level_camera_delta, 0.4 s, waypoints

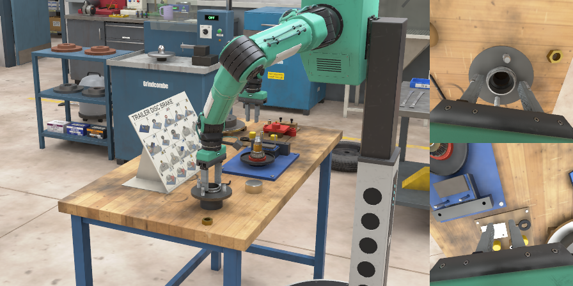R 159 675 2448, 0 100 1, -88 0 48, 29. L -8 730 1852, 0 100 -1, -53 -1 -85, 67. Base. Camera 806, 0 30 95, 100 0 0

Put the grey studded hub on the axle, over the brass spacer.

R458501592500508500500 L500498500500500500522 B500500500
